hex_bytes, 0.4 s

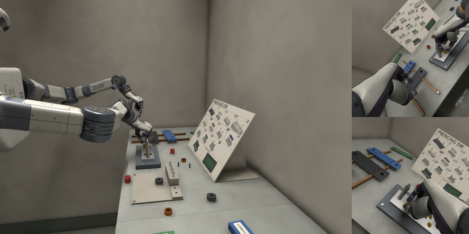R -159 358 1048, -2 98 19, 95 -4 32, 1, tips 15 35 124, 16 60 125, 6 44 74, -10 40 66, -21 39 60. L -232 266 1251, 0 100 0, -98 0 18, 11, tips 15 -28 124, 15 -66 125, 6 -43 74, -10 -40 66, -21 -39 59. Base. Camera 1209, 0 22 98, 100 0 0

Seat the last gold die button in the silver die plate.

7EB7FC873800800800FFF8028358018017B9802800800800800800800800800800800800800800800800E25800800800800800800800800800800800800800800800800800800
